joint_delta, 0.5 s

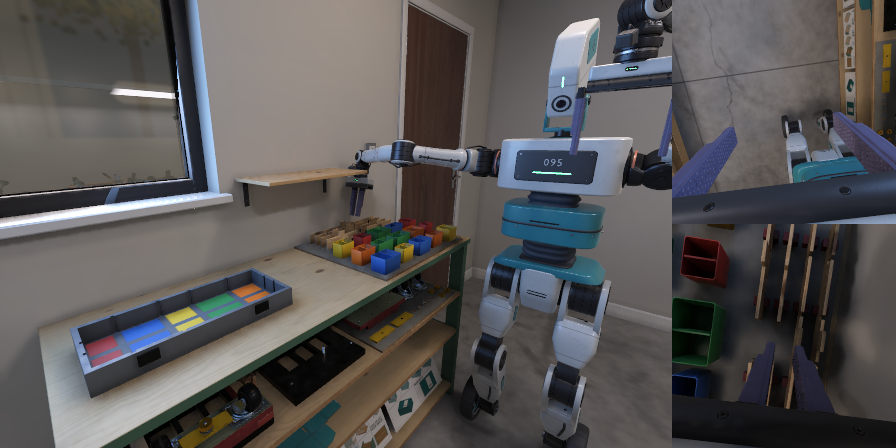R joints 101 38 92 78 -88 -90 -116, 230 -723 114, 24 1 -97, -1 -100 -1, 24. L joints 152 23 -124 80 -36 100 -136, 414 150 413, 0 0 -100, 0 -100 0, 128. Torso joints 386. Base. Camera 1298 193 443, -69 -67 -26, -69 72 -2

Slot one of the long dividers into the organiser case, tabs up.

R488534536432510534535500 L500500500501500500500500
